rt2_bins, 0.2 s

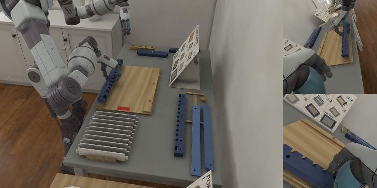R 353 -14 864, 0 0 -100, 100 0 0, 33, tips 21 30 153, 30 84 154, 6 84 154. L 345 430 987, 0 -1 -100, -46 89 -1, 55, tips 22 -20 153, 30 -95 155, 6 -96 154. Base. Camera 757 -1329 1736, -13 80 -59, 99 16 0

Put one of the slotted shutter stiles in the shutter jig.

0 128 128 124 128 128 128 215 128 128 128 128 128 128 128 128 128 128 128 128 128 128 128 137 128 128 128 128 128 128 128 128 128 128 128 128
